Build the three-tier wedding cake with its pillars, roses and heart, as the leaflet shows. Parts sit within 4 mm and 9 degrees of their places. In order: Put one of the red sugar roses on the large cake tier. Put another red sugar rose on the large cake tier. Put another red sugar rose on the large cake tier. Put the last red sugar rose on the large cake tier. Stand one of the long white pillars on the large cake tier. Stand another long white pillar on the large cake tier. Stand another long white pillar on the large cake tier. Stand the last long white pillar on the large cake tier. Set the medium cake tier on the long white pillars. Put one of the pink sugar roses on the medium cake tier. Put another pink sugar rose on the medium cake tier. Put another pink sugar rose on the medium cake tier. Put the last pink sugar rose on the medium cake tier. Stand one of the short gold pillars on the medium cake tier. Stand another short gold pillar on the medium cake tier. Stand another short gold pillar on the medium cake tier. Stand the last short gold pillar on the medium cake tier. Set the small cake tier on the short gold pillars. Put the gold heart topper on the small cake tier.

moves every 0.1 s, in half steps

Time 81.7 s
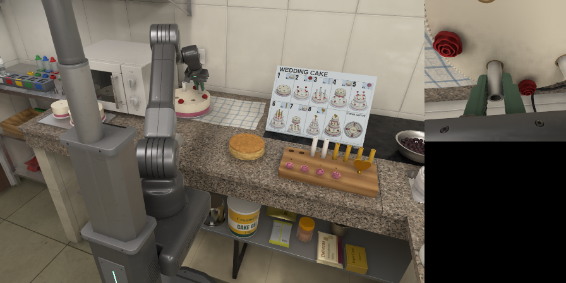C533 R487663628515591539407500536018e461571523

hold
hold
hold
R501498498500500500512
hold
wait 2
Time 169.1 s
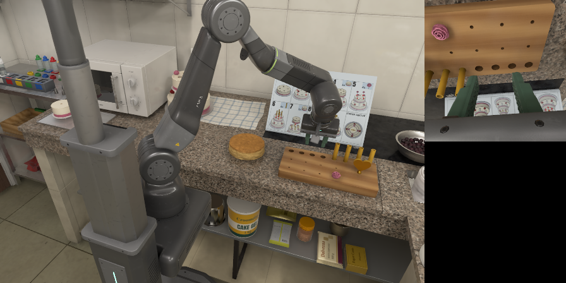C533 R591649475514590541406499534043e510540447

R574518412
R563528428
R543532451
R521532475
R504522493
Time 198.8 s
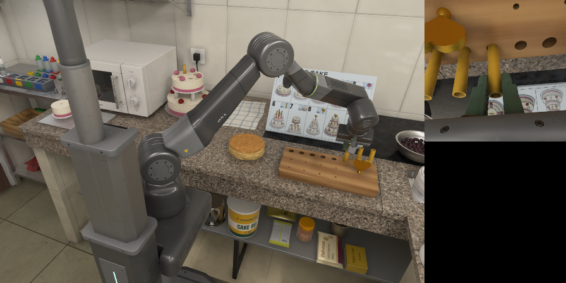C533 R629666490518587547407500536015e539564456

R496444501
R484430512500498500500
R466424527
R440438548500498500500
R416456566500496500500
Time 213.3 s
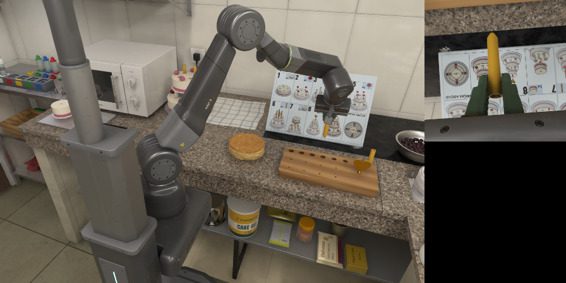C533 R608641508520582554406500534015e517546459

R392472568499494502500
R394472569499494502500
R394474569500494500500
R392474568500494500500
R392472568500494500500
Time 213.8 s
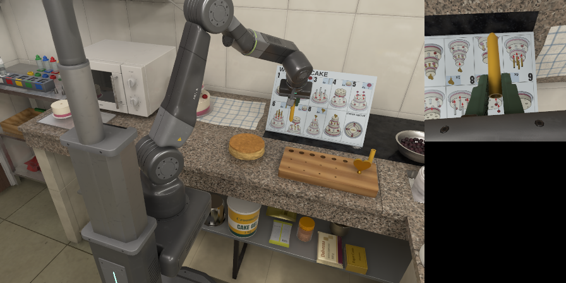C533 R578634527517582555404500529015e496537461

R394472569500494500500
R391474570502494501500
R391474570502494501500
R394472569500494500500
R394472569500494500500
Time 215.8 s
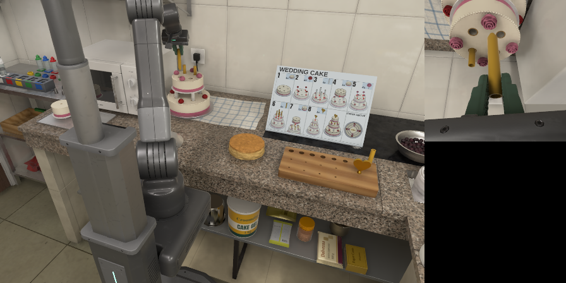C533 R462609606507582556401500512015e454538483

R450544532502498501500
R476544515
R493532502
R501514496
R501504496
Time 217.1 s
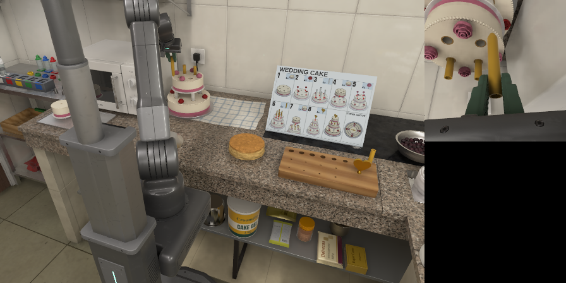C533 R455618610506582557401500511015e451542489

hold
R513498512
R527500528
R533508534
R529516533
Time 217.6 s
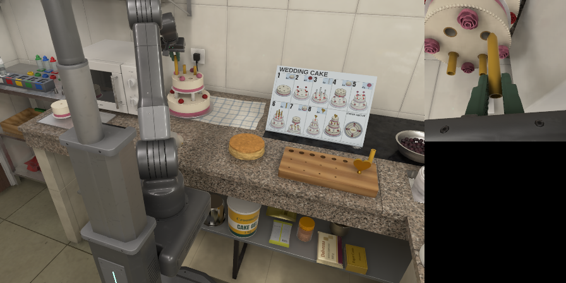C533 R460619616506582557401500511015e452544494

R519532519
R507546504
R501554496
R499554496
R501544496
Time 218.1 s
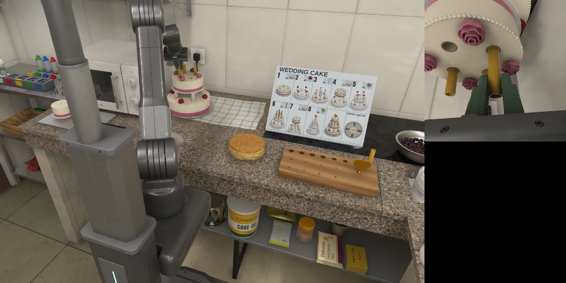C533 R462632618506582557401500511015e453548500

R501528496
R501512496
hold
hold
hold
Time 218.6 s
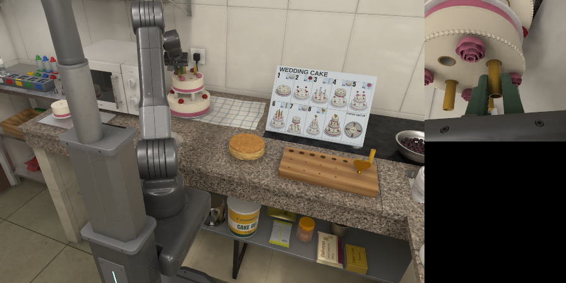C533 R462636618506582557401500511015e453549501

hold
hold
R501498498500500500513
hold
hold
hold
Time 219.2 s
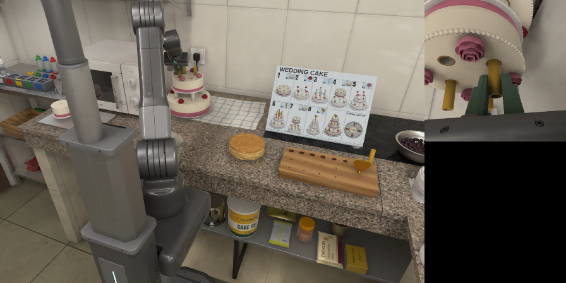C533 R462636618506582557401500511023e452550501

hold
hold
hold
R501480496
R503456497
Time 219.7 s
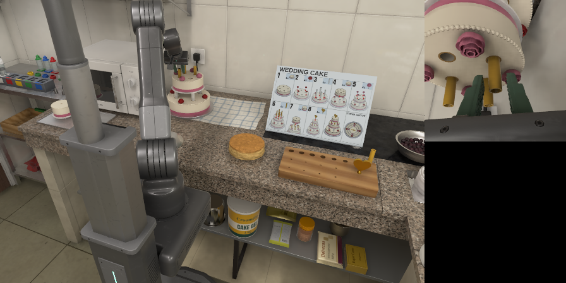C533 R462634618506582557401500511028e453549501

R512440489
R526436479
R551456458500502500500
R576482438
R591500424500504500500
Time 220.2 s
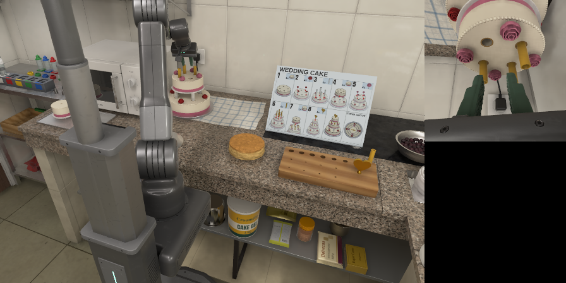C533 R475623608507582557401500512028e457542491

R600510418500506500500
R602512417500506500500
R602512417500506500500
R602514417500508500500
R602514417500510500500
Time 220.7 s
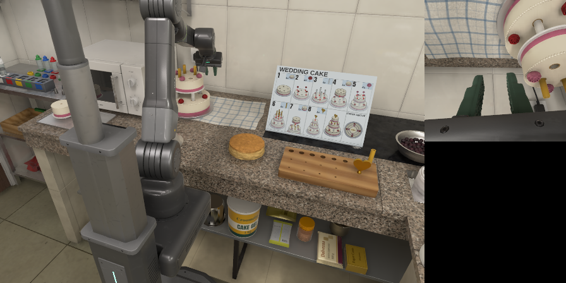C533 R504627585510582557402499518028e467535477

R602514417498510499500
R602512417498510499500
R602514417501510498500
R602514417501512498500
R600514417498512499500
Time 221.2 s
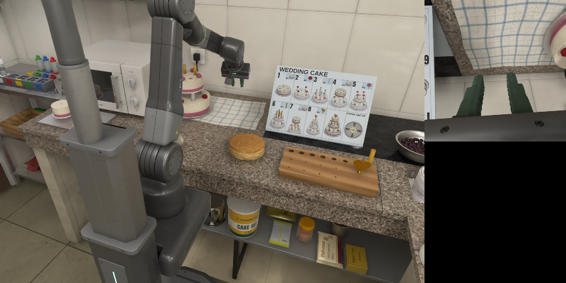C533 R532631562516582556404499528028e475533468

R600512417498512499500
R602514417500512500500
R602514417500512500500
R602514417498514499500
R600514417499514497500
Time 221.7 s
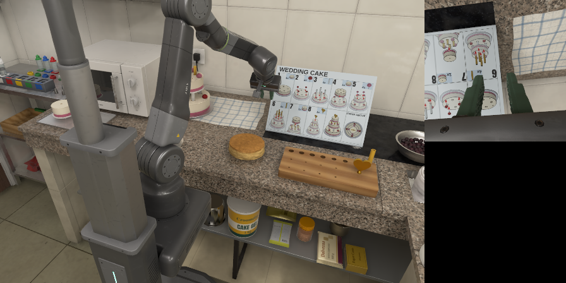C533 R561635539522582553408499539028e485534464

R600514418501512498500
R600512418500512500500
R600514417498512499500
R600514417498512499500
R600514418500512500500
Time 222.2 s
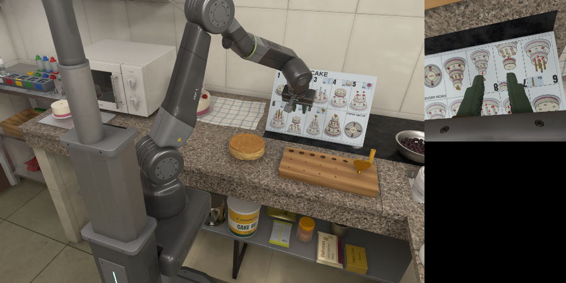C533 R586639518527582550412499548028e499537460

R600512418501510498500
R600512418499510497500
R600512418498510499500
R598512418500508500500
R598514418501506498500
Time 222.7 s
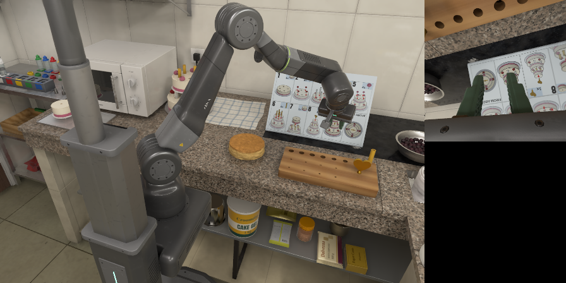C533 R617644493532582548417499556028e517546455

R598514418501506498500
R597512420500506500500
R586518429
R571528441
R546530462499502497500
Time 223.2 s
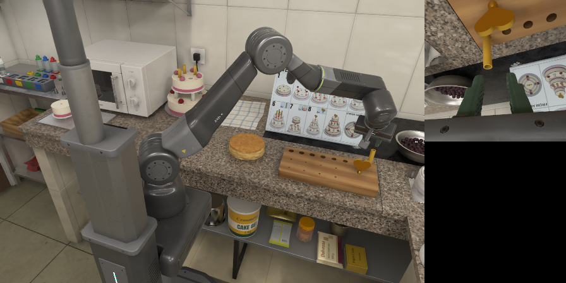C533 R641650474533582547419499558028e536559448

R518530483
R501518496
R498506499
hold
R498498499
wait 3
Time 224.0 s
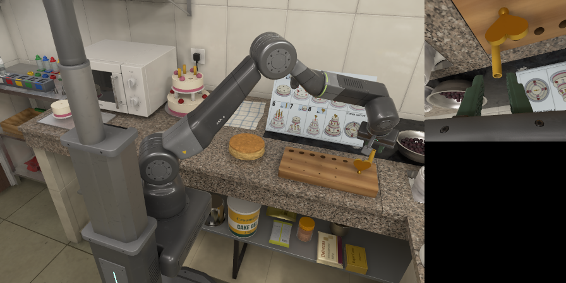C533 R643654473534582546419500559028e539562447

R493498502
hold
hold
hold
R508504515
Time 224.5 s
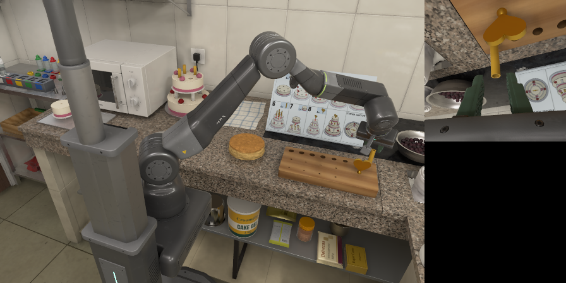C533 R642654473534582546419500559028e539562448

R519510531
R528520543
R530528543
R519536527
R504540508
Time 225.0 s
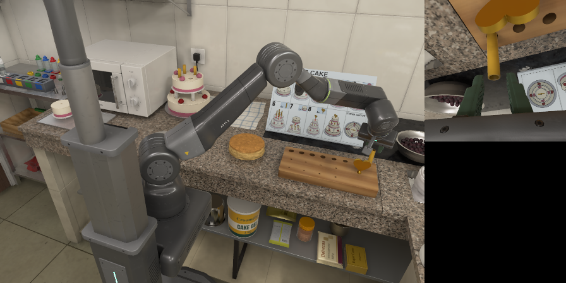C533 R649662483534582546419500559028e545570453

R497532497
R497524497
R498512499
hold
hold
R496496499502500501484
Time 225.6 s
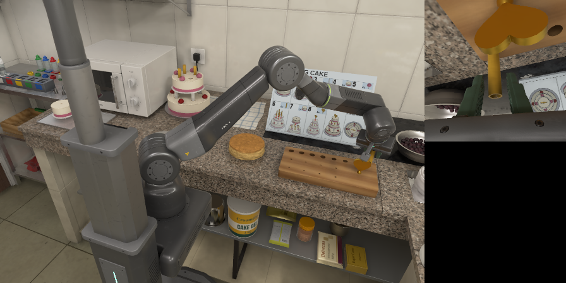C533 R649667483534582546419500559028e547573453

hold
R498498499500500500500
hold
hold
hold
R498490499500500500497
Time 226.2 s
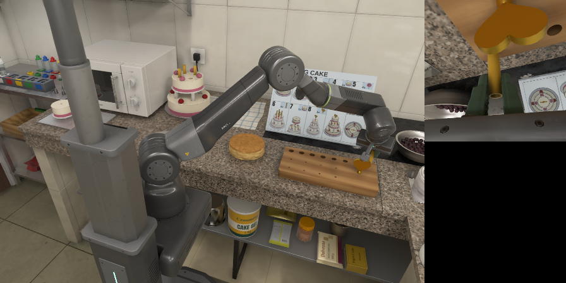C533 R649667483534582547419500559015e547573453

R498478499
R498460499
R494444500
R480432508
R464428522
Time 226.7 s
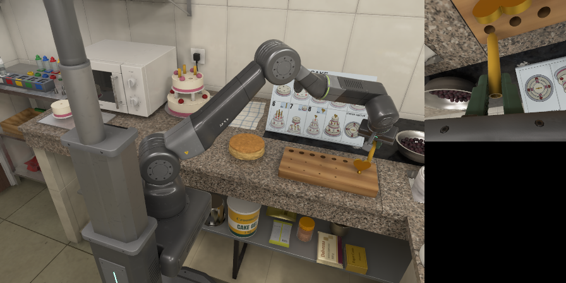C533 R648655483534582547419500559015e542567453

R433440544500498500500
R409458561
R398470568500498500500
R396476570500496500500
R395476571500496500500
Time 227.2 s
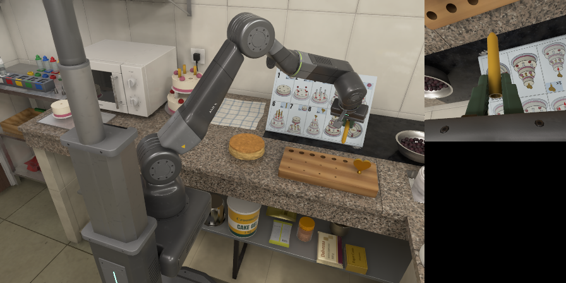C533 R624644500533582547418500557015e524551458

R395476571499496502500
R393476571499494502500
R396476570500494500500
R396476570502494501500
R393476571502494501500
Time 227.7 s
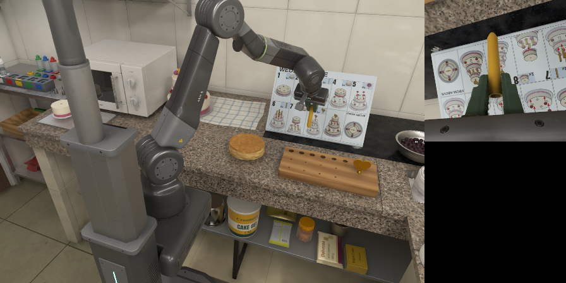C533 R596638520531582549416500553015e504540463

R393476571500494500500
R395476571500492500500
R395476571500492500500
R394476569500494500500
R394476569502494501500
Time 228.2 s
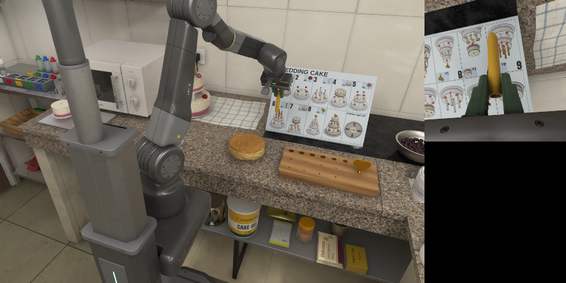C533 R567631540528582550413500548015e486534464

R395476571501492503500
R395476571499492502500
R396476570500494500500
R394476569502494501500
R394476569502494501500
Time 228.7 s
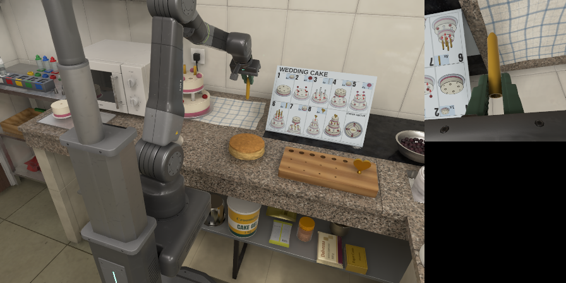C533 R538625560524582552410500543015e474532465

R396476570500494500500
R395476571500494500500
R397478572502494501500
R398478570502494501500
R396476568
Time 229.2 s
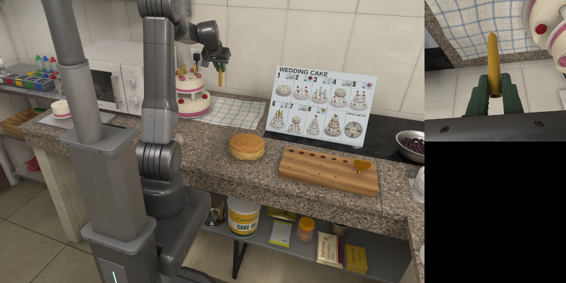C533 R509619581522582553408500538015e466533471

R396476568499496502500
R398476568
R403480568502496501500
R417492555
R437506541
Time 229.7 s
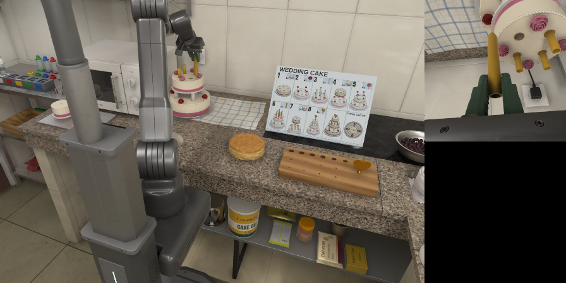C533 R482614599520582553407500536015e458537481

R463516524
R484520510
R496514499
R501504496
hold
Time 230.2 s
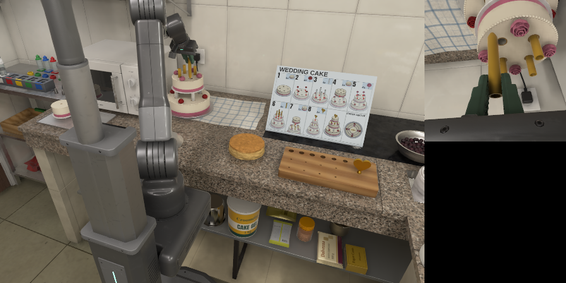C533 R477618603520582554407499536015e456539485

hold
hold
hold
R503498497
R504498495
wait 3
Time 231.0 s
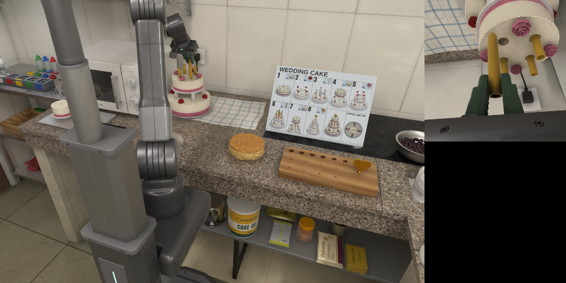C533 R477618603520582554407499536015e457539485

R500498515
R498500533
R497510543
R497518543
R498532525
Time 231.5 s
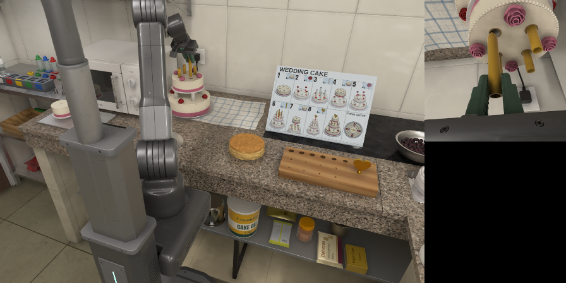C533 R477620612520582553407500536015e456544493

R501548504
R501554496
R501552496
R501542496
R501528496
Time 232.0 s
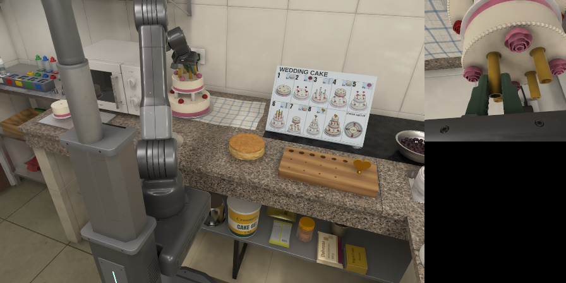C533 R476634613520582554407499536015e456547498

R501514496
R501504498
hold
hold
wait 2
R501498496500500500513
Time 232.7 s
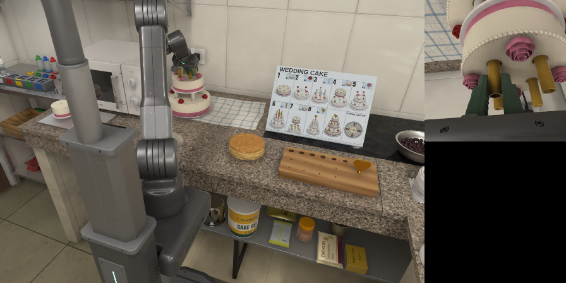C533 R476636613520582554407499536015e456548499

hold
hold
hold
R501492498
R501470498
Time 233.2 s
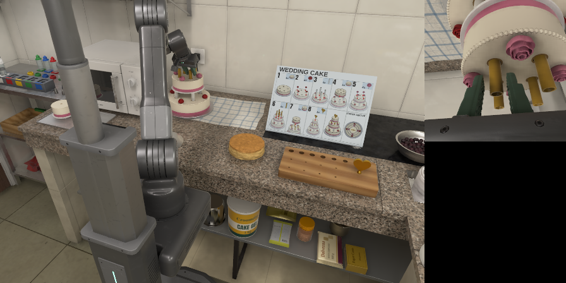C533 R477635613520582554407500536028e456548499

R497448495500500500540
R488438484500500500540
R476444469500500500540
R454468446500500500540
R436496425502498501540
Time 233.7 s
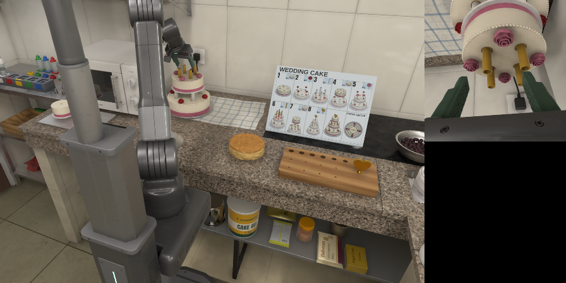C533 R469623604520582554407499536068e454541489

R422512414502494501540
R417520412502492501532
R412524415502490501500
R409526418504486499500
R405526423506482500500
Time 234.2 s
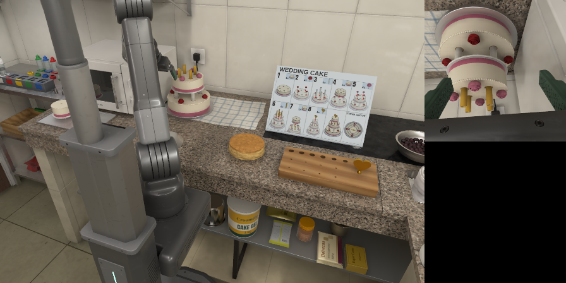C533 R444630581515580559403499526110e448534472

R399528430506480502500
R393528441506478502500
R389528452506476502500
R387530466506476502500
R383530479506476500500
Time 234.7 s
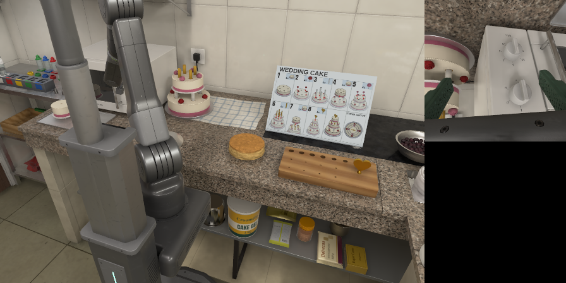C533 R413638568501576565400498505110e442533467

R379532491506474500500
R377532498508474502500
R375532502508474502500
R375532502508474501500
R376534500508474501500
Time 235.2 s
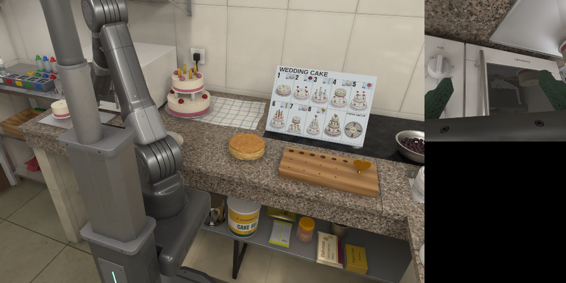C533 R382646567487572568401498483110e428540476

R379534499506476502500
R378534501506480502500
R378536501506482500500
R381542504506482502500
R385546511506486502500
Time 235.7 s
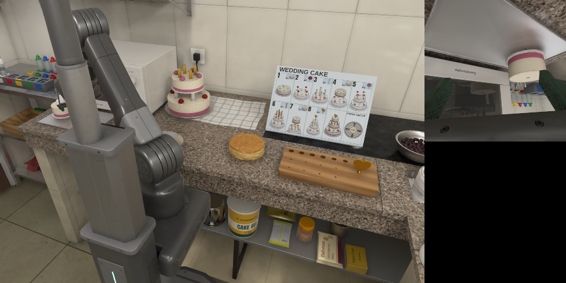C533 R345658567473568568407499463110e411552484

R395556525504490501500
R407562535502492501500
R429562544
R450556545
R472540535
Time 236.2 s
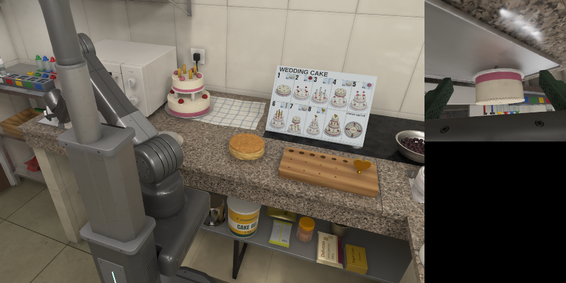C533 R324675577470567568409500459110e393572493

R488522524
R498508512
hold
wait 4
R502498501
hold
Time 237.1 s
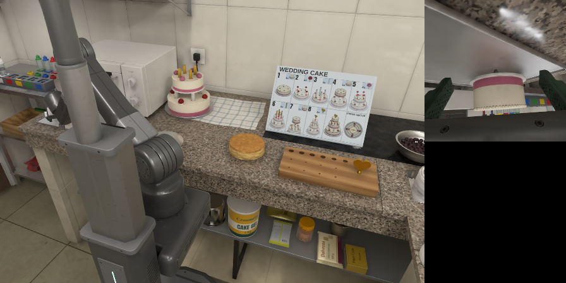C533 R323677580470567568409500459110e392577495

hold
hold
R498498508
R493498517498500499500
R491498522495500496500
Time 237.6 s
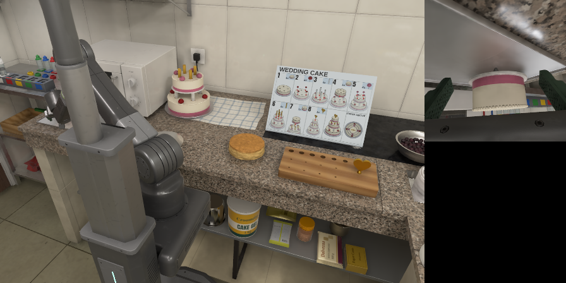C533 R322677582470568567409500459110e391578496

R490496524491500495500
R490498524489500494500
R490500524489500494500
R485498533490500497500
R480500544492500498500
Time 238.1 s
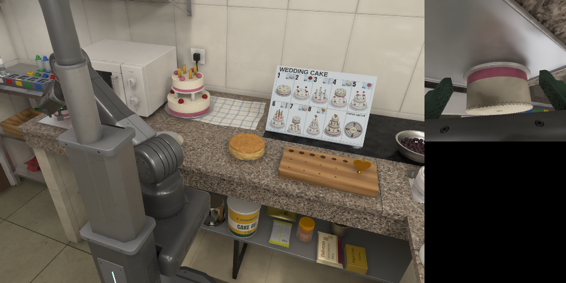C533 R318677591473575560409500459110e386584496

R477502552495500496500
R477502552
R480500544
R487498534
R494498519
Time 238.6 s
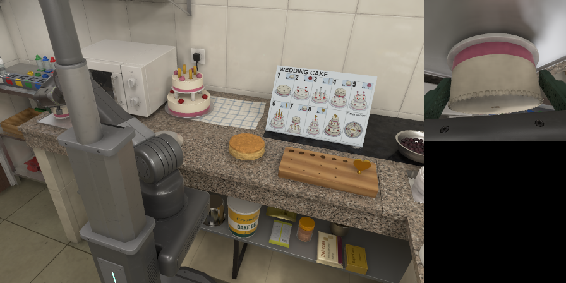C533 R313678603474577558409500459110e383599502

hold
hold
R503496497500500500483
R501498498
hold
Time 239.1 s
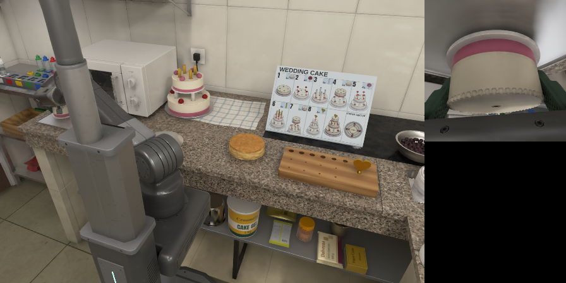C533 R312678604474577559409500459098e383601503

hold
hold
R503500499502500501493
R503500499502500501504
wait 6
R503492499
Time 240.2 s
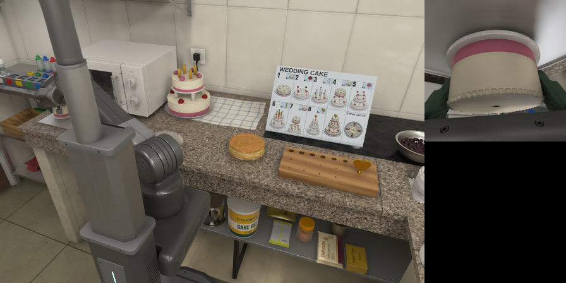C533 R312678604474577559409500459098e383600503

R503482499
R501468498
R501458496
R499454485
R496452473
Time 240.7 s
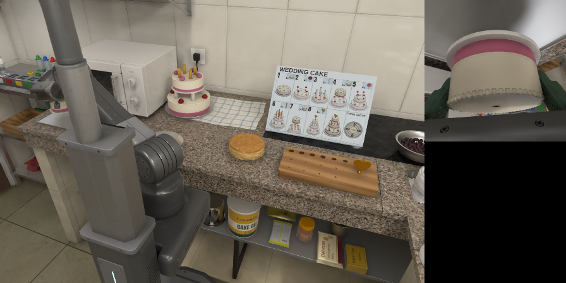C533 R312669602474576559409500459098e384595501

R496438465
R502424461
R511416459
R520414462
R534414471
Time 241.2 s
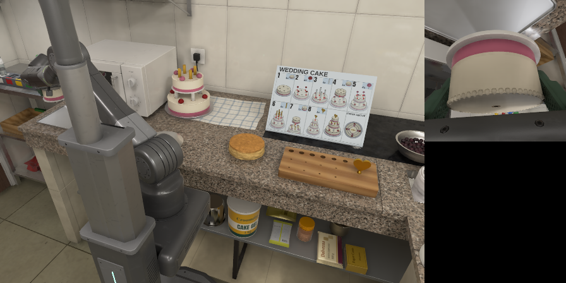C533 R315648592474576559409500459098e388578493

R547416479
R559418487
R569420493
R580424498
R587428505
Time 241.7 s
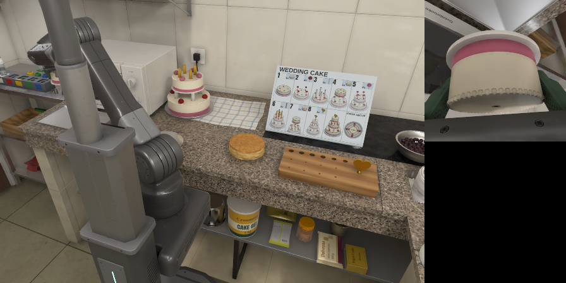C533 R333626590474576559409500459098e402559486

R592432508498502499500
R593436511
R595442512
R599446513
R602452516
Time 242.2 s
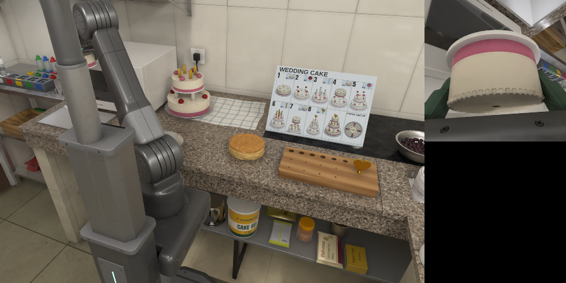C533 R359610594474577559409500460098e419546482

R604458516
R605468519
R607476520500502500500
R608484522
R610490525
